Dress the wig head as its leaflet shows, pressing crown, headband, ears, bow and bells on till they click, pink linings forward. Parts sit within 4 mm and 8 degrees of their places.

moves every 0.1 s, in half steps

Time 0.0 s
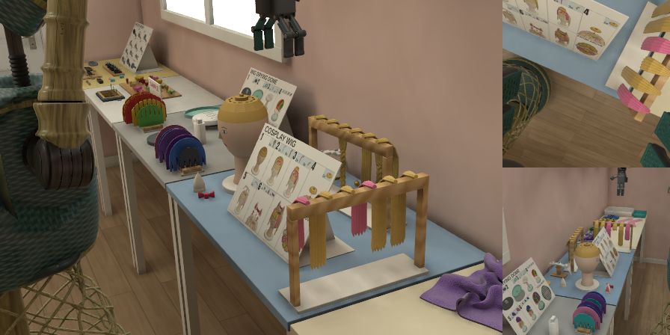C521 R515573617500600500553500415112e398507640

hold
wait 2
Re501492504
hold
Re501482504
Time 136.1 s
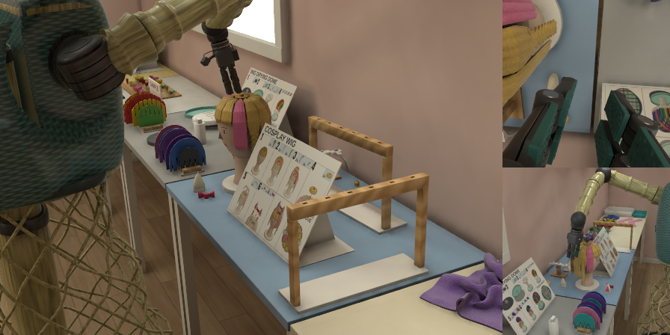C521 R483638791522598500489502599030e506530687

R578554507500560500500e506538515
R570548506500558502500e504536515
R564542506500558502500e504536515
R552536504500558500500e502534514
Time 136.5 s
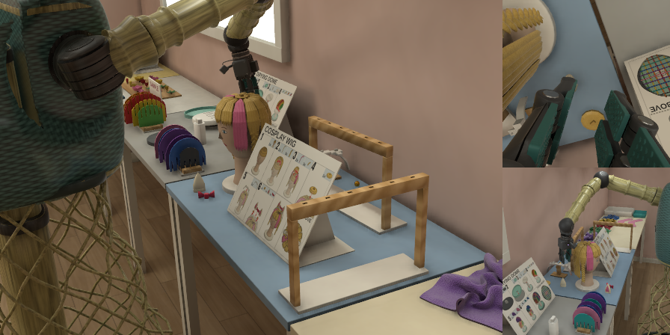C521 R498648792518598491532503595030e507539690

R544530503502558500500e501526512
R534522504502558500500e501524510
R524516503502558502500
R514512502502560502500
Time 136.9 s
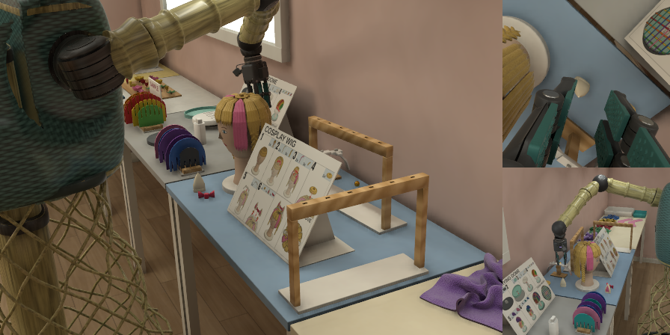C521 R505653792512598485570502571030e507545693

R510508501502560500500e497508506
R506504501502560500500e500506502
R504502500502558502500
R510506501502558502500e502506498
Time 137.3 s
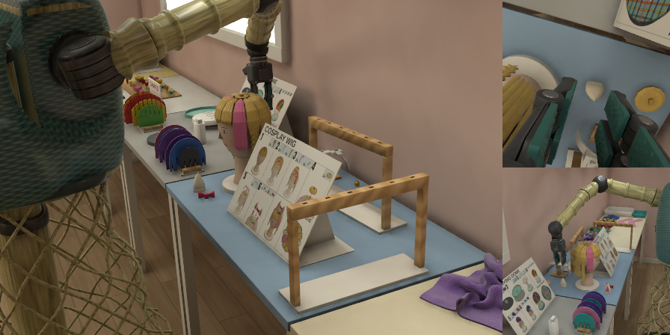C521 R506654793504598483594502533030e507546694

R516512502504560500500e506512497
R524518503504560500500e509516495
R532522502502560500500e506518497
R538526503502558500500e506520497
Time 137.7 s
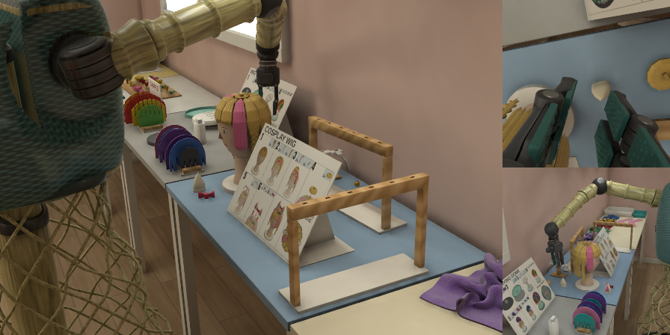C521 R512659793497599485599502489030e508549693

R540528505504558498500e508522497
R544530503504560498500e509520493
R544530503504560498500e506520499
R540530501502558498500e506522501
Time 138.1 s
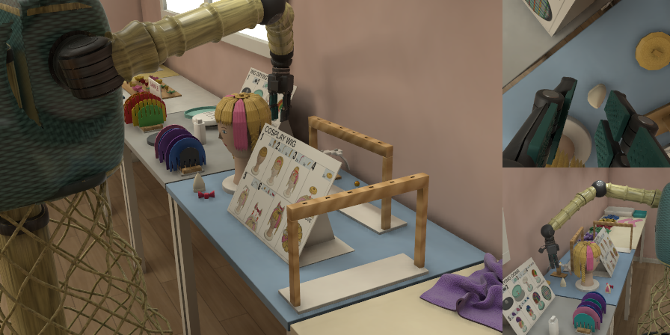C521 R521665794492599490584501446030e510554693

R538530501502558498500e506520497
R538530501502560496500e504514497
R536528500502560496500e504514498
R534530502502558496500
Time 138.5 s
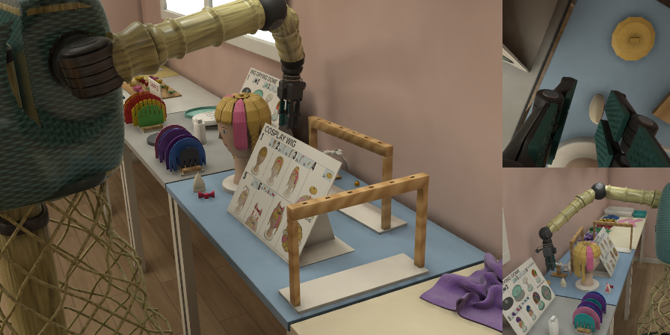C521 R530672794491600496552501415030e511558693

R534532500500558496500
R536534500500560496500
R536536502500560496500e499524506
R536540502501560494500
